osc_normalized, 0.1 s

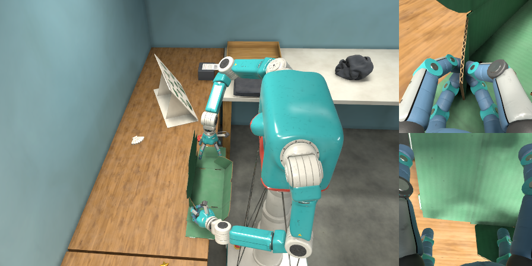R 344 -242 863, 0 -1 -100, 65 76 0, 126, tips 0 -73 123, 73 0 122, 0 73 123, -73 0 123. L 390 129 861, 61 -72 -34, -43 -66 62, 0, tips 0 5 121, 9 0 121, 0 -8 122, -7 0 123. Base. Camera 249 984 2102, 9 -74 -67, -100 -8 -4

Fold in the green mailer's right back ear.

[0.009, -0.094, -0.003, -0.003, 0.001, 0.038, -1.00, 0.000, 0.000, 0.000, 0.000, 0.000, 0.000, 0.000, 0.000, 0.000, 0.000, 0.000, 0.000, 0.000, 0.000, 0.000, 0.000, 0.000, 0.000, 1.00, 0.000, 0.000, 0.000, 0.000, 0.000, 0.000, 0.000, 0.000, 0.000, 0.000, 0.000, 0.000, 0.000, 0.000, 0.000]
